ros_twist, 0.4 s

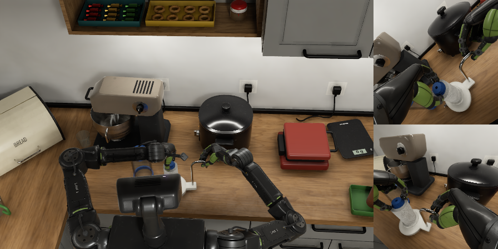R 521 -111 173, -9 64 -77, 99 14 1, 10, tips 15 34 125, 23 59 125, 7 59 125, -10 40 67, -21 39 60. L 502 26 180, 0 0 -100, -99 12 0, 38, tips 15 -20 125, 24 -73 125, 6 -74 125, -10 -40 66, -21 -39 60. Camera -603 -194 1637, 67 9 -74, 8 -100 -4

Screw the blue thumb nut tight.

right_twist: {linear: {x: 0.000, y: -0.001, z: 0.000}, angular: {x: 0.00, y: 0.00, z: 0.00}}
right_gripper: {position: 0.010}
right_thumb: {thumb_x: 0.000, thumb_y: 0.000, thumb_z: 0.000}
right_index: {index_x: 0.000, index_y: 0.000, index_z: 0.000}
right_middle: {middle_x: 0.000, middle_y: 0.000, middle_z: 0.000}
right_ring: {ring_x: 0.000, ring_y: 0.000, ring_z: 0.000}
right_little: {little_x: 0.000, little_y: 0.000, little_z: 0.000}
left_twist: {linear: {x: 0.001, y: -0.002, z: 0.001}, angular: {x: 0.00, y: -0.02, z: 1.91}}
left_gripper: {position: 0.038}
left_thumb: {thumb_x: 0.000, thumb_y: 0.000, thumb_z: 0.000}
left_index: {index_x: 0.000, index_y: 0.000, index_z: 0.000}
left_middle: {middle_x: 0.000, middle_y: 0.000, middle_z: 0.000}
left_ring: {ring_x: 0.000, ring_y: 0.000, ring_z: 0.000}
left_little: {little_x: 0.000, little_y: 0.000, little_z: 0.000}
